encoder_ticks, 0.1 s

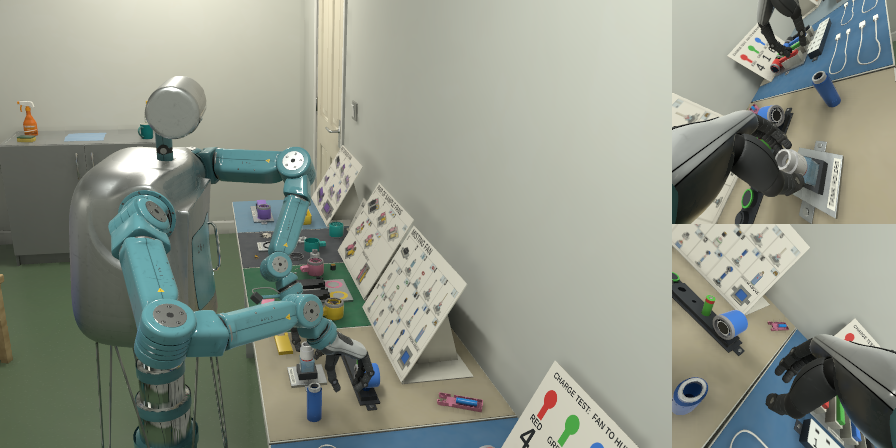R joints 48 66 -59 112 49 -52 34, 482 -301 133, 0 0 -100, 97 26 0, 28, tips 16 25 124, 24 68 125, 6 68 125. L joints 102 -7 -135 105 33 -50 118, 392 -70 80, 0 -1 -100, -87 49 -1, 40, tips 15 -19 125, 24 -75 126, 7 -75 126. Torso joints 362. Base. Camera 440 -1494 920, 1 94 -34, 100 0 2
2590,2797,1381,3318,2604,1451,2435,28,16,25,124,24,68,125,6,68,125,3207,1972,509,3239,2425,1476,3390,40,15,-19,125,24,-75,126,7,-75,126,362,0,0,2048

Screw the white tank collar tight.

2588,2796,1381,3316,2603,1454,2435,28,16,25,124,24,69,125,6,68,125,3054,1980,667,3180,2512,1166,3437,40,15,-20,125,23,-75,126,7,-75,126,363,0,0,2048
